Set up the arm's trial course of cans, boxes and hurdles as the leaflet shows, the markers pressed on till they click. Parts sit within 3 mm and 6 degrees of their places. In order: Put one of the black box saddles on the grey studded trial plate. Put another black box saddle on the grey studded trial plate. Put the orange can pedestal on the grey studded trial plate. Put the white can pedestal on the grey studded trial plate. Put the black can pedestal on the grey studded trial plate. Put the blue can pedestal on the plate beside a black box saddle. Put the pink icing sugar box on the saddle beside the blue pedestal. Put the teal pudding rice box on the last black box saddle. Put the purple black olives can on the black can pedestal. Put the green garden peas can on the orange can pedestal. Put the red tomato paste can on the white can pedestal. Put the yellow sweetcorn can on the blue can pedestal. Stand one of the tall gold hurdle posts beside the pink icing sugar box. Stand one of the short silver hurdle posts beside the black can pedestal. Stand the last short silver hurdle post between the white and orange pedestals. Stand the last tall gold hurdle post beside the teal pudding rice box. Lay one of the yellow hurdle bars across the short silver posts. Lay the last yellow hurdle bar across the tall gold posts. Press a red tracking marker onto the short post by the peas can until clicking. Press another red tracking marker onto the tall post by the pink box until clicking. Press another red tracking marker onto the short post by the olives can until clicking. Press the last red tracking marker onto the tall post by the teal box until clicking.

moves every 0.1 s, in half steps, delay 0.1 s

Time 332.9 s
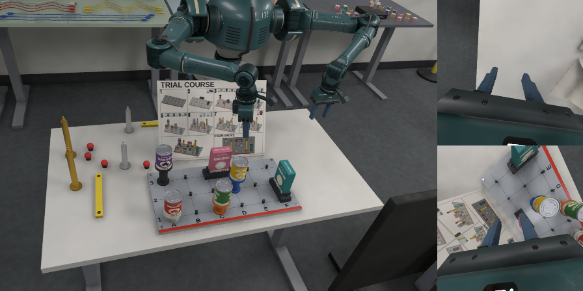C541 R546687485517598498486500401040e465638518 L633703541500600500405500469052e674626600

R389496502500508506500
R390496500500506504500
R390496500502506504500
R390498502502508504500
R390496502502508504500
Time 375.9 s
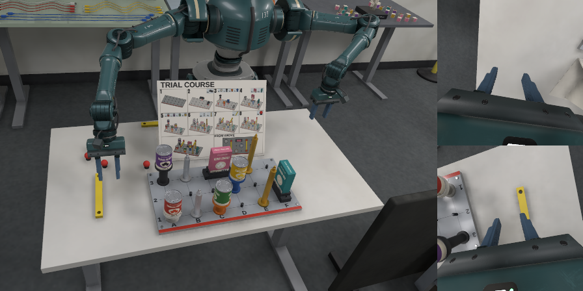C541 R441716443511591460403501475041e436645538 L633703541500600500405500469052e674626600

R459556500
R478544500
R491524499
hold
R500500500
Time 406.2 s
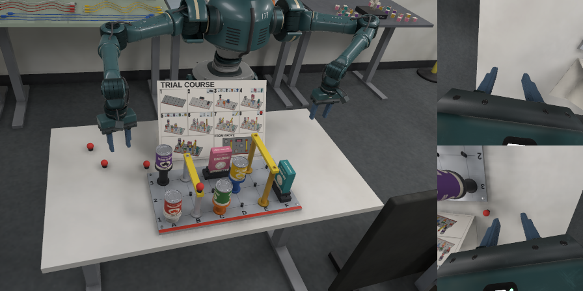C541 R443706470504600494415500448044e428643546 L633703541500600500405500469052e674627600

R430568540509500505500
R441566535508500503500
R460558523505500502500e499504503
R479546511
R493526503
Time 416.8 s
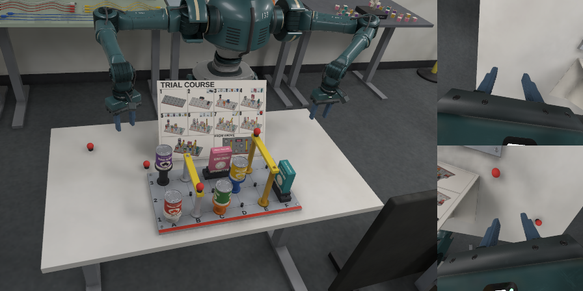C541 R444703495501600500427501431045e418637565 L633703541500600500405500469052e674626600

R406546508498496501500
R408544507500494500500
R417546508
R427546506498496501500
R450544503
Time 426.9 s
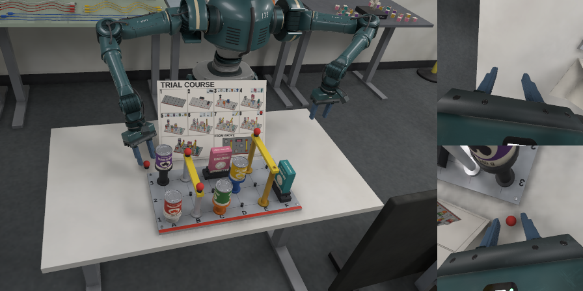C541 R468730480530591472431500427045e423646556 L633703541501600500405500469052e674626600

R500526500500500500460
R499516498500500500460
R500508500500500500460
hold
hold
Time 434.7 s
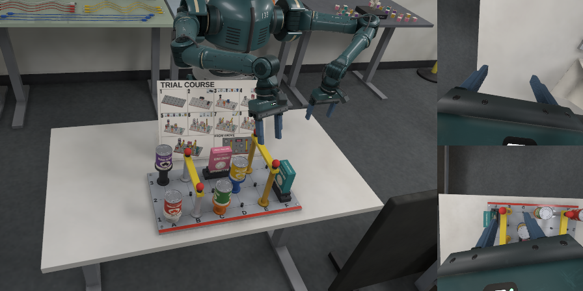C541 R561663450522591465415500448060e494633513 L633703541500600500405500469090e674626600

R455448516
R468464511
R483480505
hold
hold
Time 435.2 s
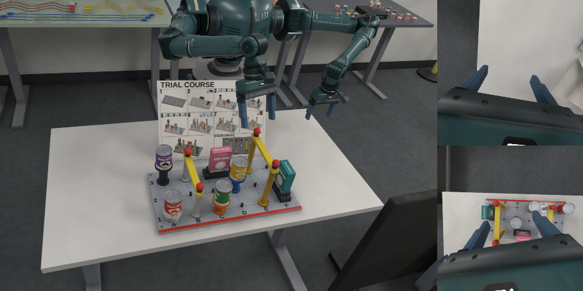C541 R552652453522591466415501447090e484628514 L633703541501600500405500469090e674626600

hold
hold
hold
hold
hold
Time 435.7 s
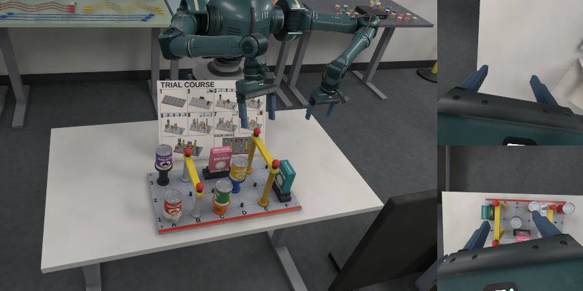C541 R552653453522591466415501448090e484628514 L633703541501600500405500469090e674626600

hold
hold
hold
hold
hold
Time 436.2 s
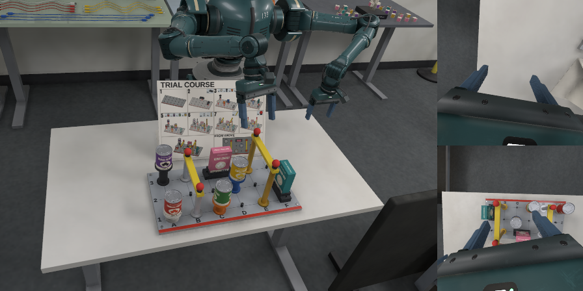C541 R552653453522591466415501448090e484628514 L633703541501600500405500469090e674626600

done
